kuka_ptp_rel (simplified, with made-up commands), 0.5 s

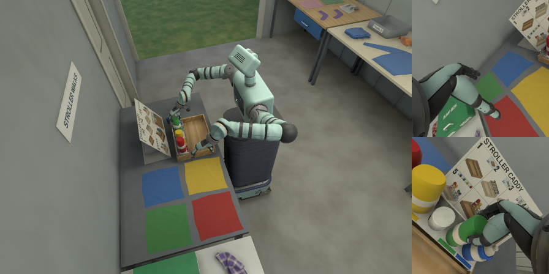R joints 65 49 -57 111 73 -99 98, 519 -121 176, 0 0 -100, 100 6 0, 42, tips 13 10 105, 17 65 105, 3 65 105. L joints 30 125 -10 117 127 -66 48, 414 379 397, 0 0 -100, -100 0 0, 81, tips 13 10 103, 18 -89 104, 3 -90 105. Torso joints 274. Base. Camera 499 1064 1356, -10 -63 -77, -97 23 -7

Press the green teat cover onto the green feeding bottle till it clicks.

R: PTP_REL {A1 -0.29, A2 -0.32, A3 -0.12, A4 -0.72, A5 -0.62, A6 0.65, A7 -0.61}
R: GRIP(27.6)
L: PTP_REL {A1 -0.92, A2 -0.30, A3 0.92, A4 -0.30, A5 -0.13, A6 -0.24, A7 0.13}
